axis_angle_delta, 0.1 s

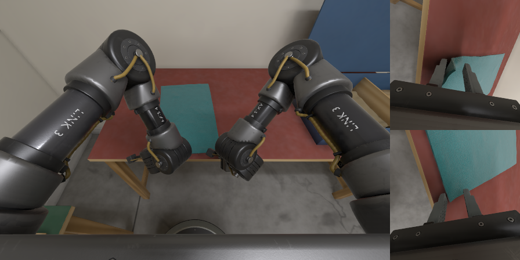R 455 -104 22, 66 21 -72, 74 0 68, 34. L 473 159 21, 65 21 -73, 74 0 67, 34. Base. Head 0 52. Camera 126 -1 576, 62 0 -79, 0 -100 0

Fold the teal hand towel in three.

right position: -0.3 -0.2 0.5; rotation: -0.31 0.95 0.00 1.6
left position: -0.4 0.4 0.6; rotation: -0.30 0.91 -0.30 1.7
base: 0.0 0.0 0.0
